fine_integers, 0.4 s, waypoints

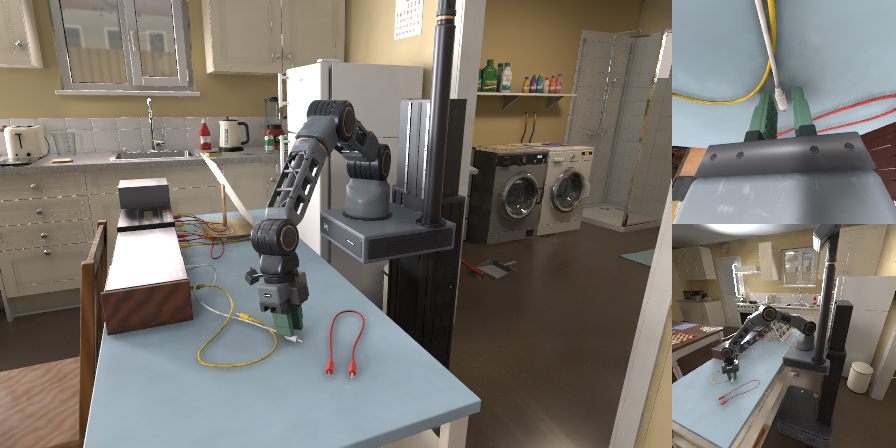R 457 388 27, -9 13 -99, -83 -56 0, 22. Base. Camera 704 1126 472, -41 -87 -28, -90 43 1
45721,38832,2695,-26996,14347,2158,2162,0,0,0

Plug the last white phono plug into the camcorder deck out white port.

45672,38879,1587,-26991,14357,2147,2162,3,1,0
